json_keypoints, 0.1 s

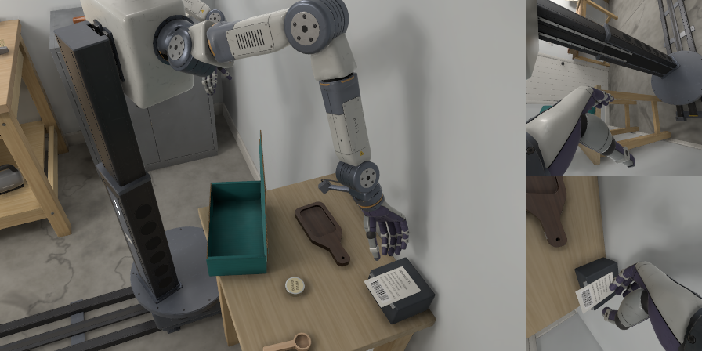R 198 -768 164, -36 -57 -74, 90 1 -44, 32, tips 15 23 124, 21 70 125, 4 70 125, -13 70 121, -28 73 109. L 347 108 140, 14 -45 -88, 97 25 3, 96, tips 15 12 123, 21 -106 124, 4 -106 125, -13 -107 122, -28 -104 102. Base. Camera -386 -1039 989, 45 55 -70, 77 -64 0
{"right": {"points": [241.0, -698.7, 252.2, 175.0, -767.9, 175.2, 221.4, -767.3, 152.3], "thumb": [15.1, 23.2, 123.9], "index": [20.8, 70.3, 125.4], "middle": [4.3, 69.6, 124.8], "ring": [-12.6, 70.1, 121.2], "little": [-27.5, 72.7, 108.9]}, "left": {"points": [330.2, 161.7, 246.1, 403.2, 122.6, 141.7, 290.9, 93.9, 138.3], "thumb": [15.1, 12.0, 123.1], "index": [21.1, -105.7, 124.2], "middle": [4.0, -106.2, 125.3], "ring": [-12.5, -106.9, 121.5], "little": [-28.1, -104.4, 102.2]}, "base": [0.0, 0.0, 0.000]}

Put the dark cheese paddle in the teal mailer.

{"right": {"points": [241.3, -697.1, 250.0, 173.2, -766.4, 173.8, 225.0, -765.7, 148.7], "thumb": [15.0, 17.8, 123.9], "index": [20.8, 75.8, 125.4], "middle": [4.3, 75.6, 124.8], "ring": [-12.6, 76.2, 121.2], "little": [-27.5, 78.7, 108.9]}, "left": {"points": [330.8, 162.0, 245.8, 403.7, 122.8, 141.3, 291.4, 94.2, 138.0]}, "base": [-0.1, 0.0, 0.000]}
